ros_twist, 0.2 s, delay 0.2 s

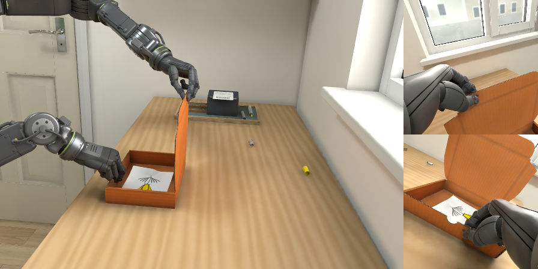R 500 -41 31, 22 33 -92, 98 -8 21, 0, tips 13 37 103, 20 45 105, 5 44 104, -8 34 51, -18 33 46. L 660 47 211, 16 -58 -80, -96 9 -26, 0, tips 13 -37 103, 19 -46 105, 5 -44 105, -8 -33 51, -17 -33 46. Base. Camera 674 -834 443, 3 94 -35, 100 -2 5

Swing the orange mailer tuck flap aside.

right_twist: {linear: {x: 0.000, y: 0.000, z: 0.000}, angular: {x: 0.00, y: 0.00, z: 0.00}}
right_gripper: {position: 0.000}
right_thumb: {thumb_x: 0.000, thumb_y: 0.000, thumb_z: 0.000}
right_index: {index_x: 0.000, index_y: 0.000, index_z: 0.000}
right_middle: {middle_x: 0.000, middle_y: 0.000, middle_z: 0.000}
right_ring: {ring_x: 0.000, ring_y: 0.005, ring_z: -0.008}
right_little: {little_x: 0.000, little_y: 0.000, little_z: 0.000}
left_twist: {linear: {x: -0.008, y: -0.005, z: -0.005}, angular: {x: -0.06, y: -0.37, z: 0.00}}
left_gripper: {position: 0.000}
left_thumb: {thumb_x: 0.000, thumb_y: 0.000, thumb_z: 0.000}
left_index: {index_x: 0.000, index_y: 0.000, index_z: 0.000}
left_middle: {middle_x: 0.000, middle_y: 0.000, middle_z: 0.000}
left_ring: {ring_x: 0.000, ring_y: 0.000, ring_z: 0.000}
left_little: {little_x: 0.000, little_y: 0.000, little_z: 0.000}
cmd_vel: {linear: {x: 0.000, y: 0.000}, angular: {z: 0.00}}
